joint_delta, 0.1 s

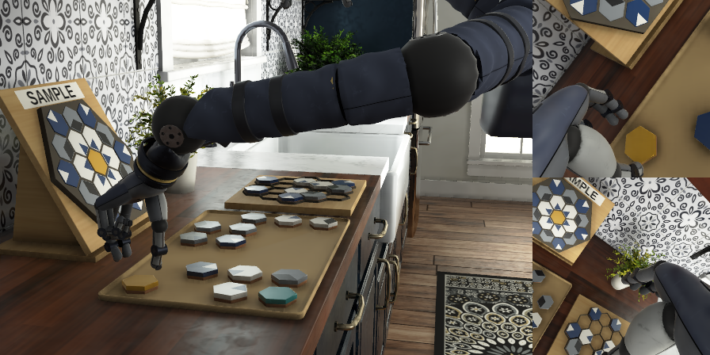R joints 127 14 -84 101 91 -96 87, 439 35 1329, 0 0 -100, 100 0 0, 96, tips 15 -12 123, 21 106 124, 4 106 125, -13 107 122, -28 104 102. L joints 67 70 -78 72 103 -44 -28, 589 491 970, 0 0 -100, -93 36 0, 55, tips 15 -12 124, 24 -82 125, 6 -82 125, -10 -40 66, -21 -39 60. Torso joints 778. Camera 148 1341 1283, 28 -94 -21, -96 -28 0

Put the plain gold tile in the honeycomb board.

L478494491501480538536501t500499500i500500500m500500500r500500500l499500499
